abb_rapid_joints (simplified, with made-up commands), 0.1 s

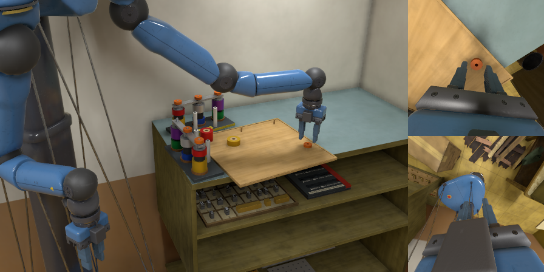R joints 8 -31 135 0 -104 0, 240 -239 17, 0 0 -100, -15 -99 0, 30. L joints 38 45 47 0 -92 -131, 554 586 50, 0 0 -100, 100 -6 -1, 40. Torso joints 727. Base. Camera 894 -887 808, -41 79 -46, 89 46 -1
T_ROB_R: MoveAbsJ [8.4,-31.2,134.9,0.1,-103.7,0.3], v10, fine, tool0;
T_ROB_R: g_MoveTo 30.1;
T_ROB_L: MoveAbsJ [37.9,45.2,46.5,-0.4,-91.7,-131.1], v10, fine, tool0;
T_ROB_L: g_MoveTo 40.5;
Set_torso [726.7];
Set_base [0.0,0.0,0.0];

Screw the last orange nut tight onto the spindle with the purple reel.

T_ROB_R: MoveAbsJ [8.3,-31.2,134.9,0.1,-103.7,0.4], v10, fine, tool0;
T_ROB_L: MoveAbsJ [38.0,45.9,43.8,0.1,-89.8,-131.3], v150, fine, tool0;
Set_base [0.0,-0.1,0.0];
